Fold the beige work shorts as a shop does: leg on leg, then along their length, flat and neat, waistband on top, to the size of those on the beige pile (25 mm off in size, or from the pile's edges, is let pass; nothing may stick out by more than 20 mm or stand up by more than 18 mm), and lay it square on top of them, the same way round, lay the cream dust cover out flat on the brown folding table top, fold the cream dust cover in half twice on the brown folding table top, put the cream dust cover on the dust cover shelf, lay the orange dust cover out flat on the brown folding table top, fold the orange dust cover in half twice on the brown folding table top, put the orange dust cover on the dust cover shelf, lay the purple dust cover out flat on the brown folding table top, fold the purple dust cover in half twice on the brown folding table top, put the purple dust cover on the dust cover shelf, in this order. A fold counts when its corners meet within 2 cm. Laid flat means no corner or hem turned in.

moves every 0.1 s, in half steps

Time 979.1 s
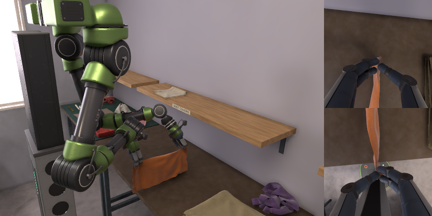C520 R466667515517598512555500416000t500494643i512506646m488510645e430614415 L525667554536590524555500416000t500509643i512494645m488492645e409627554

R482504533 L482504533
R481510531 L482508533
R481514531499500498500 L482512533497500502500
R479516532 L480516534496500501500
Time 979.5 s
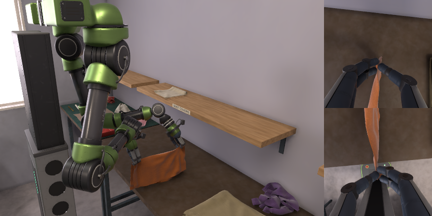C520 R464668520518598511555500416000t500494643i512506646m488510645e437617417 L522668559535591523555500416000t500509643i512494645m488492645e407628555

R477520534498500497500 L479518532493500500500
R477520534 L477520534
R476522535496500498500 L476522535493500500500
R476520535 L474522536493500500500
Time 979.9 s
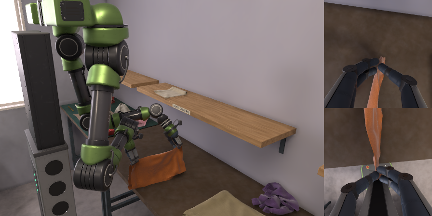C520 R461672526519598509555498416000t500494643i512506646m488510645e443619420 L519672564535591520555497416000t500509643i512494645m488492645e405628555

R473522534496500498500 L474522536491500501500
R474522536 L474522536491500501500
R474524536496500498500 L474524536491500501500
R473526537495500496500 L473526537492500499500
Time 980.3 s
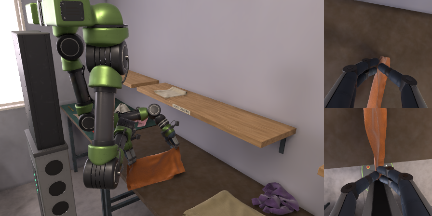C520 R457676531520598507555495416000t500494643i512506646m488510645e448622426 L515675570535593515555493417000t500509643i512494645m488492645e402628556

R473528537495500496500 L473526537490500497500
R473528537495500496500 L471528538490500497500
R471530538495500496500 L472530540490500497500
R469534540494498495500 L471534541489500495500
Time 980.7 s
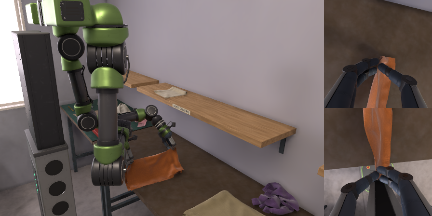C520 R453680537522597504555491417000t500494643i512506646m488510645e452625433 L511680576536593510555488417000t500509643i512494645m488492645e400629557

R469536542494500495500 L471536541489500495500
R469536542494500495500 L471536541488500497500
R471536538495500496500 L471536538488500497500
R473536534495500496500 L474536536490502497500
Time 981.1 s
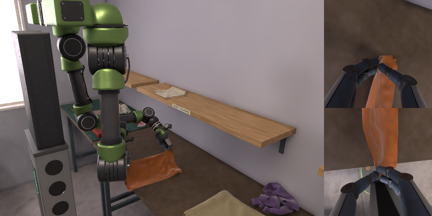C520 R449686544525597501554487417000t500494643i512506646m488510645e453627442 L507686582538592504554481418000t500509643i512494645m488492645e399629557

R475536533495500496500 L476536535492502499500
R476536532495500496500 L477536534492502499500
R476536532 L476536532492500499500
R476536532496500498500 L475538533490500500500
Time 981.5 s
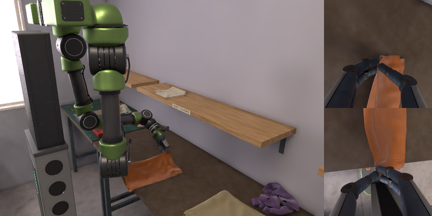C520 R445692549527596498554483418000t500494643i512506646m488510645e453628450 L504692588539592499553476419000t500509643i512494645m488492645e399629559

R476540535495500496500 L474540536489500498500
R474544536495500496500 L475542538489502498500
R473548537494500495500 L474546539488502497500
R473548537494500495500 L474546539487502499500
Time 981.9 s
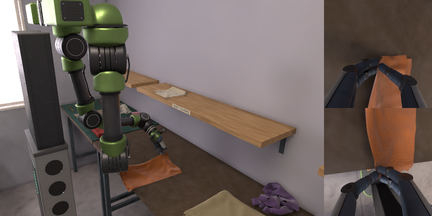C520 R441699555529596495554479418000t500494643i512506646m488510645e452629458 L500699594540591492552471420000t500509643i512494645m488492645e402628561

R475540533 L475540533490502500500
R480532527496500498500 L480530527493500500500
R485526521 L482526520496500501500
R487522517 L487520517496500501500
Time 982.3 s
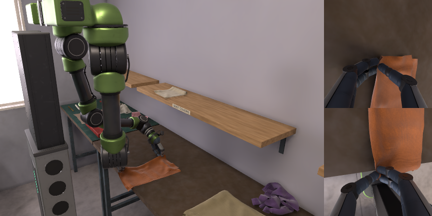C520 R438705559530595492553476419000t500494643i512506646m488510645e450629466 L497704598540591488552467421000t500509643i512494645m488492645e404627565

R490514510 L491514511
R494508505
hold
hold
hold
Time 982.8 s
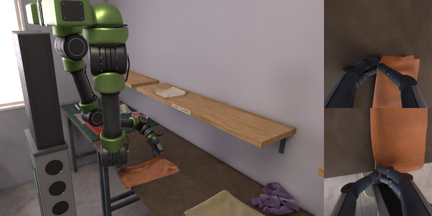C520 R437706560530595492553476419000t500494643i512506646m488510645e450629469 L496706599540591487552466422000t500509643i512494645m488492645e406627567

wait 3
R502500499
hold
R500500497499500498500
hold
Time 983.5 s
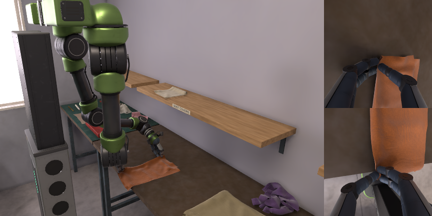C520 R438706560530595492553476419000t500494643i512506646m488510645e450629469 L496706599540591487552466422000t500509643i512494645m488492645e406627567

R499498498
hold
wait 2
R499498498501500502500t500499500i500498499m500501500 L499498498t500499500i500501500m500499500
R498496501504500502500t500493501i500506500m500506501 L498496501t500505501i500494501m500494501
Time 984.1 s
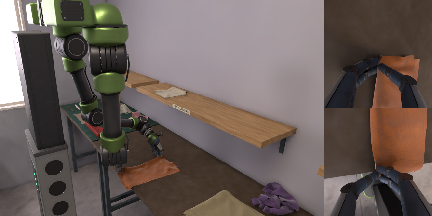C520 R438706561530595492553476419000t500493643i512506646m488510645e450629469 L496706599540591487552466422000t500509644i512493646m488491645e406627567

R497494502505500504500t500485502i500514501m500511502 Lt500513502i500486501m500488501
R497494502505500504500t500484502i500516501m500512502 L497494502t500515502i500484501m500487501
R496494501505500504500m500508501 L497494502
R496494501505500504500 L495494504t500505500
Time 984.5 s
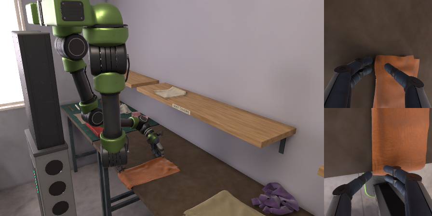C520 R437705561529596494554479418028t500477646i512521646m488522647e450629468 L495705600540591487552466422028t500524646i512478647m488478646e405627567

R495492504509500506500 L495490506
R493488507510500507500t500499500 L491488509
R491486509513500508500 L489484513
R491482511513500508500 L488482511
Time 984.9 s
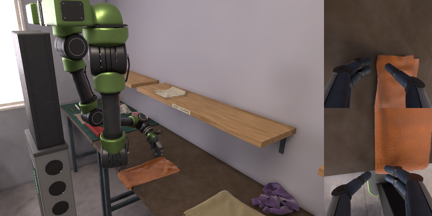C520 R436704563525597500554486417030t500476646i512523646m488523647e450629466 L494703602540591487552466422030t500524645i512477647m488477646e405627567

R491474509513500508500 L490474510503500500500
R495466506513500508500 L495466506505500504500
R497460502510500507500 L495460504506500505500
R502460496510500507500 L499458498508500504500
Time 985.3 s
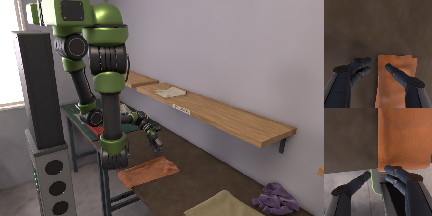C520 R435699564521598506555493417030t500476646i512523646m488523647e451629463 L493699603538592489553469421030t500524645i512477647m488477646e403627566

R523460474509500506500 L504460482510500503500
R544464446509500506500 L511462465510500500500
R562466423508500504500 L515464449510500500500
R571466411508500504500 L517466441510498497500
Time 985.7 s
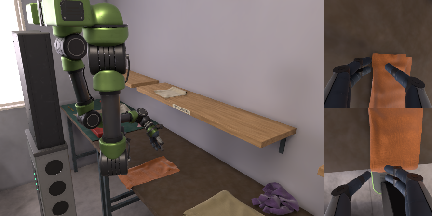C520 R442693557518598511555499416030t500476646i512523646m488523647e453629453 L495693599537593494553474419030t500524645i512477647m488477646e400628562

R575466409507500503500 L518466440510498497500
R575466409507500503500 L517468441510498497500
R574466407507500503500 L518468443510498497500
R570468412505500504500 L518468447510498497500
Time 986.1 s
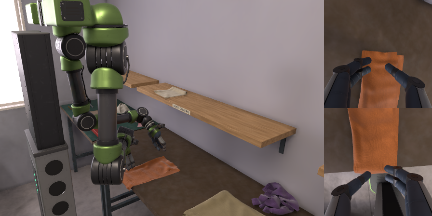C520 R454688542515598515555504417030t500476646i512523646m488523647e451626436 L498688589538592500554478419030t500524645i512477647m488477646e396629557

R551476434504500502500 L512476459
hold
hold
hold
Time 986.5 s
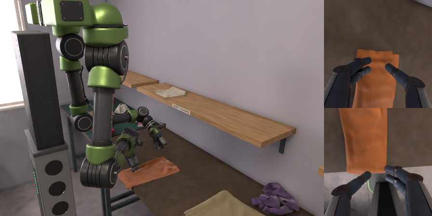C520 R459686536515598516555505417030t500476646i512523646m488523647e446623428 L499686586539592503554480418030t500524645i512477647m488477646e394629555

R500500500500500500500
hold
hold
R499498498
R498498494499498498500 L502500496
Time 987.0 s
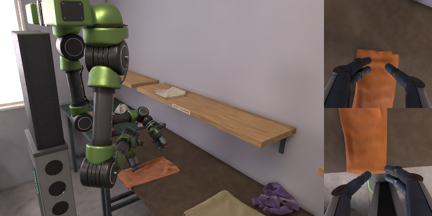C520 R459686536514598516555506417030t500476646i512523646m488523647e446623428 L499686586539592502554479418030t500524645i512477647m488477646e394629555

R500502473495492496500 L521514488498498497500
R502508449493484493500 L541530475495498494500
R503510429489476491500 L557542463493496490500
R503510419487472489500 L565548457492496489500
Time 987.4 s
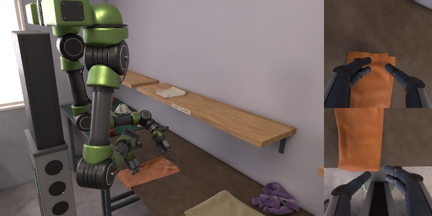C520 R459687528517598513562500422030t500476646i512523646m488523647e444621424 L506690582542591501554476419030t500524645i512477647m488477646e396629556

R502510414487472489500 L570550457492496489500
R503510419487472489500 L567550459493496490500
R501508440 L548544470
L527538483498498494500
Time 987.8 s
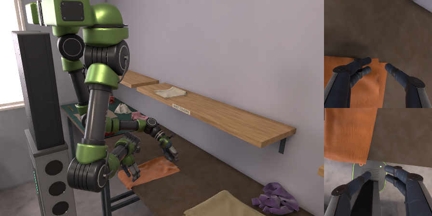C520 R460688517520597510572492431030t500476646i512523646m488523647e440618417 L516698576546589498554471421030t500524645i512477647m488477646e404628559

L509534491
R498500497499498498500 L502532496
L499530498
L499528498
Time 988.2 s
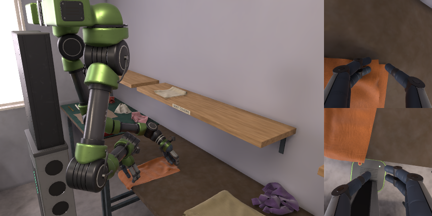C520 R460688516520597510573491432030t500476646i512523646m488523647e440617416 L516703575547588498554470422030t500524645i512477647m488477646e406628560

L499520498
hold
hold
hold
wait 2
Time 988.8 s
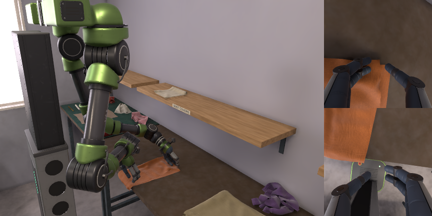C520 R460688516521597510573491432030t500476646i512523646m488523647e440617417 L517705575547588498554470422030t500524645i512477647m488477646e407628560

L499500496
L500500490
L502500486
L504498485
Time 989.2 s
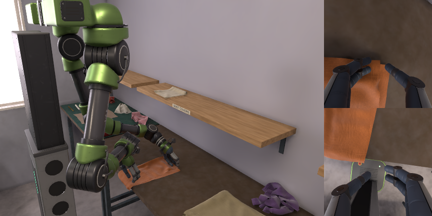C520 R460688516521597510573491432030t500476646i512523646m488523647e440617417 L517705574547588498554470422030t500524645i512477647m488477646e407628560

L504498485
L504498485
L504500485
L504500485
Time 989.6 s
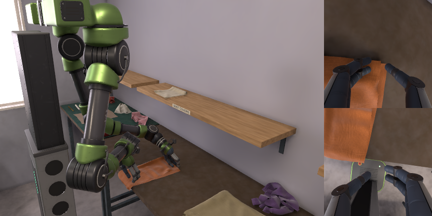C520 R460688516521597510573491432030t500476646i512523646m488523647e440617417 L518705572547588498554470422030t500524645i512477647m488477646e407628559

L503500483
L501498484
L501498487
hold
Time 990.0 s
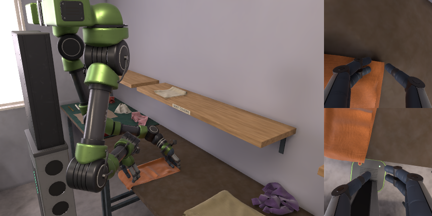C520 R460688516521597510573491432030t500476646i512523646m488523647e440617417 L518705569547588498554470422030t500524645i512477647m488477646e407628559

hold
Lm500499501
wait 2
L500500497
L504500492
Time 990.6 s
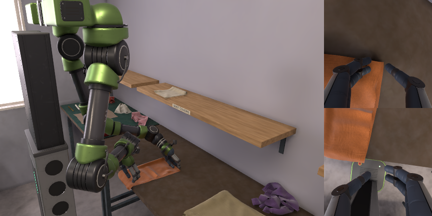C520 R460688516521597510573491432030t500476646i512523646m488523647e440617417 L518705569547588498554470422030t500524645i512477647m488477647e407628559

L507500490
L508500487
L508500487m500500499
L506500488
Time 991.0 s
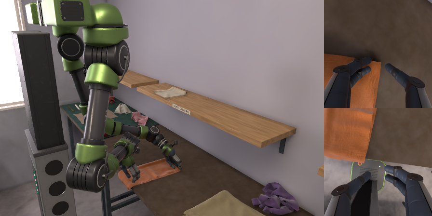C520 R460688516521597510573491432030t500476646i512523646m488523647e440617417 L520705567547588498554470422030t500524645i512477647m488477647e408627559

hold
hold
hold
hold
Rt500492500i500508500m500508500 L497484500t500509500i500491500m500490501
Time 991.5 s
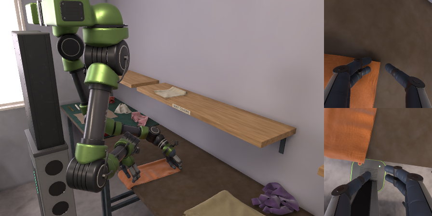C520 R460688516521597510573491432030t500476646i512523646m488523647e440617417 L520705567547588498554470422031t500525645i512477647m488477646e408627559

Rt500483500i500517500m500517500 L497468500t500517500i500483500m500479500
Rt500479500i500521500m500521500 L494454499t500520500i500479500m500476500
Ri500516500 L493450500501502502500m500485500
R503500500498492494500 L480458500510510503500t500508500m500494500
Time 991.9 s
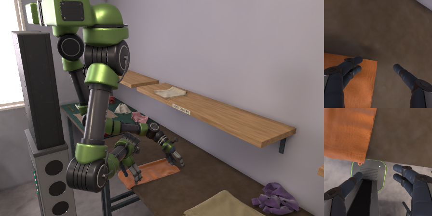C520 R460688516521597510573491432071t500455646i512543647m488543647e440617417 L520699567547588498554470421072t500545645i512456647m488454647e406628558

R505500504496482488500 L467468499521520505500
R508502504496476481500 L456476500529528506500
R509502506495472479500m500501500 L451480501535532507500
R509502506495472479500 L448482500536532509500
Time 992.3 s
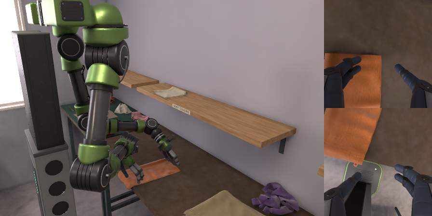C520 R462689517528595510579483442075t500454646i512545647m488545647e442618417 L513695567544590505542484411075t500547646i512455647m488454647e401629556

R509502506495472479500 L448482500536532509500
R509502506495472479500 L447482499537532510500
R508502504495472479500 L447482499537534510500
R508502504494472477500 L447484499537534510500
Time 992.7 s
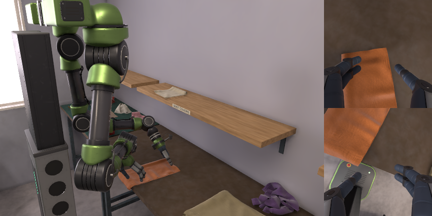C520 R464689517537592513585472455075t500454646i512545647m488545647e445619418 L505692567542589516526505404075t500547646i512455647m488454647e395629555

R509502506495472476500 L448484500536534509500
R509502506495470479500 L448484500536532509500
R511502505495470479500 L448482500536532509500
R511502505495472479500 L448482500536532509500
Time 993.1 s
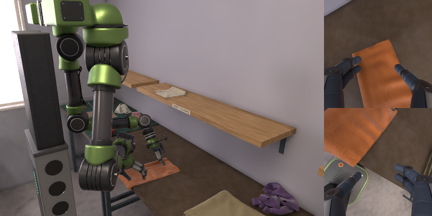C520 R466690518545588517587461470075t500454646i512545647m488545647e447619419 L497690567542587526508525403075t500547646i512455647m488454647e389629553

R511502505496472478500 L447484499536534509500
R509504506498468477500 L445492493534536503500
R509506506502466476500 L442502488531538495500
R510508507506462474500 L441508483529538489500
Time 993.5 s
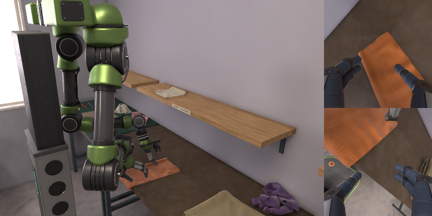C520 R468690520552582525585450485075t500454646i512545647m488545647e449619419 L489689566547582532489542410075t500547646i512455647m488454647e381629552

R510508507507462475500 L440510482529540486500
R510508507508460474500 L440510482528540484500
R510508507508462474500 L440510482528540484500
R511510509508460474500 L440510482528540484500
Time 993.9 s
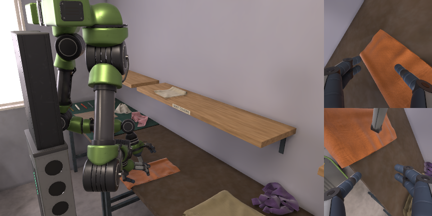C520 R470691521556572540579439500075t500454646i512545647m488545647e451618416 L480690564560573533475556421075t500547646i512455647m488454647e368626551

R513510508508462474500 L440512482528540484500
R513508508508460474500 L440512482528542484500
R513508508507462475500 L440512482527542486500
R513510508507460475500 L441510483527540486500
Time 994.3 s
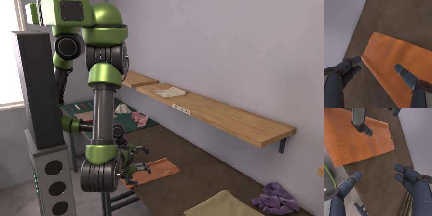C520 R472693523556563554568428513075t500454646i512545647m488545647e450616414 L471692561573563528464570438075t500547646i512455647m488454647e355622551

R513510508507462475500 L441510483527540486500
R513510508508462474500 L441512483528540484500
R514508509508462474500 L439512485528540484500
R514510509507460473500 L439512485528540484500
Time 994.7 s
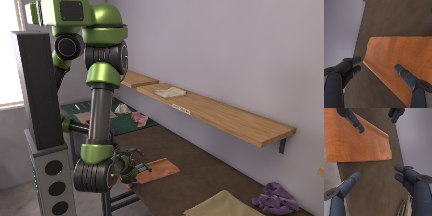C520 R474694525551553568554419523075t500454646i512545647m488545647e446615413 L462693558583552520459581458075t500547646i512455647m488454647e345617552

R515508507507462475500 L442512485527538486500
R511506505506472481500 L459508488519528489500
hold
hold
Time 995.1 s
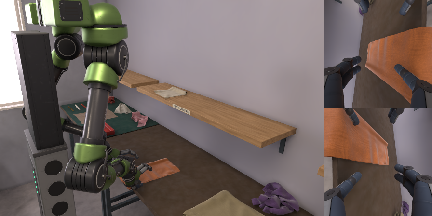C520 R475695526545546577542413527075t500454646i512545647m488545647e440615413 L456694556588546512459587472075t500547646i512455647m488454647e339613552

hold
hold
L498500501
L498500501
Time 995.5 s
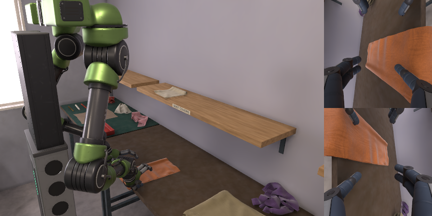C520 R476695526545546577541413527075t500454646i512545647m488545647e440615413 L456694556588546512459587473075t500547646i512455647m488454647e338613552

hold
hold
hold
R501502502 L501502502
hold
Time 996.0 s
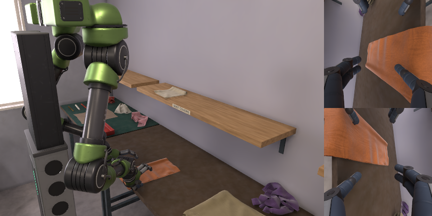C520 R476695526545546577541413527075t500454646i512545647m488545647e440615413 L456695556588546512459587472075t500547646i512455647m488454647e338613551

L503502500
R500500503
hold
hold
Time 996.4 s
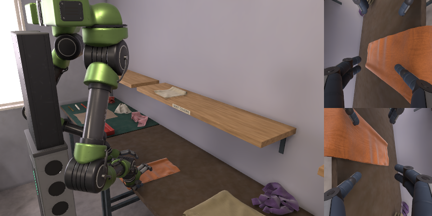C520 R475695526545546577541413527075t500454646i512545647m488545647e440615413 L456695556588546512459587472075t500547646i512455647m488454647e339613551

hold
B499500500
B492504500
B479512500
L496498501500502500500 B465520500
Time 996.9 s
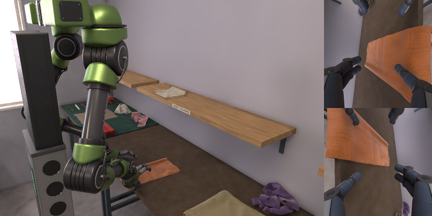C520 R473696526544546577542414527075t500454646i512545647m488545647e436615413 L454695556588546512458586472075t500547646i512455647m488454647e334613551

B456524500
B453525500
R494498499 L494498499 B457524500
B467519500
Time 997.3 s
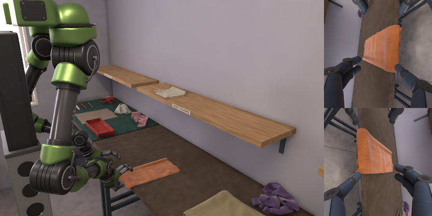C520 R448695524545545577541413527075t500454646i512545647m488545647e415615411 L429694554588545511459587473075t500547646i512455647m488454647e313613548

B481511500
hold
hold
hold
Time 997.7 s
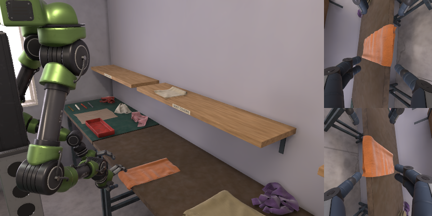C520 R444695524545546577542413527075t500454646i512545647m488545647e408615411 L425695554588546511458587473075t500547646i512455647m488454647e308614548

hold
hold
hold
hold
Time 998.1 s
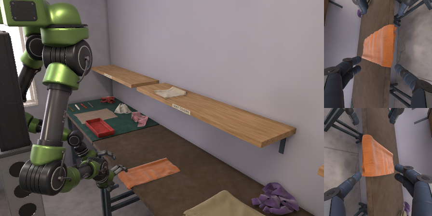C520 R444695524545546577541413527075t500454646i512545647m488545647e409615411 L425695554588546511458587473075t500547646i512455647m488454647e308613548

hold
hold
R503518500502500496500 L505518496502500496500
R501534502504500492500 L504536492506500491500
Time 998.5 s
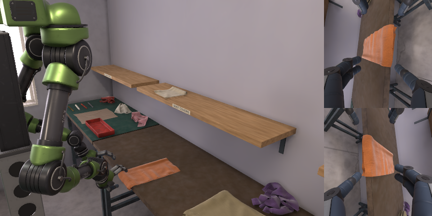C520 R444695524545545577541413527075t500454646i512545647m488545647e409615411 L425695554588546511459587473075t500547646i512455647m488454647e308613548

R498550501507500490500 L503550490507500490500
R498554504509500489500 L505556489509500489500
R500558503508500487500 L507556490508500487500
R500558503508500487500 L506558488508500487500
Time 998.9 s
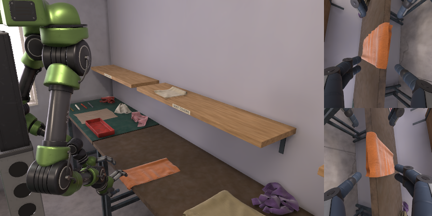C520 R444703524548539579536410523075t500454646i512545647m488545647e414617414 L426703552591539513464590477075t500547646i512455647m488454647e311616555

R500558503508502487500 L506556488508500487500
R497554502509500489500 L506554488509500489500
R497538502 L505538489506500491500
L503522493
